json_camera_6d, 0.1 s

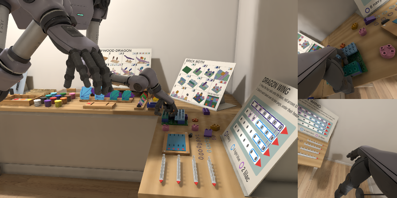R -143 -31 559, 1 97 24, 88 11 -46, 96, tips 15 -12 123, 26 105 124, 5 106 125, -16 106 122, -40 102 103. L 82 88 1232, -8 95 30, -99 -5 -9, 23, tips 15 -20 108, 23 -72 109, 5 -44 71, -11 -41 63, -27 -38 57. Base. Camera 414, -1 -97 -25
{"right": {"position": [-0.143, -0.031, 0.559], "rotation": [0.475, -0.218, 0.852, 0.880, 0.107, -0.463], "gripper": 0.096, "thumb": [0.015, -0.012, 0.123], "index": [0.026, 0.105, 0.124], "middle": [0.005, 0.106, 0.125], "ring": [-0.016, 0.106, 0.122], "little": [-0.040, 0.102, 0.103]}, "left": {"position": [0.082, 0.088, 1.232], "rotation": [0.069, 0.307, -0.949, -0.995, -0.051, -0.089], "gripper": 0.023, "thumb": [0.015, -0.020, 0.108], "index": [0.023, -0.072, 0.109], "middle": [0.005, -0.044, 0.071], "ring": [-0.011, -0.041, 0.063], "little": [-0.027, -0.038, 0.057]}, "base": [0.000, 0.000, 0.000]}

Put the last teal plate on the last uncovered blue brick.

{"right": {"position": [-0.143, -0.031, 0.559], "rotation": [0.475, -0.218, 0.852, 0.880, 0.107, -0.463], "gripper": 0.096, "thumb": [0.015, -0.012, 0.123], "index": [0.026, 0.105, 0.124], "middle": [0.005, 0.106, 0.125], "ring": [-0.016, 0.106, 0.122], "little": [-0.040, 0.102, 0.103]}, "left": {"position": [0.083, 0.065, 1.226], "rotation": [0.069, 0.307, -0.949, -0.995, -0.051, -0.089], "gripper": 0.023, "thumb": [0.014, -0.021, 0.108], "index": [0.023, -0.072, 0.109], "middle": [0.005, -0.044, 0.072], "ring": [-0.012, -0.040, 0.064], "little": [-0.027, -0.038, 0.057]}, "base": [0.000, 0.000, 0.000]}
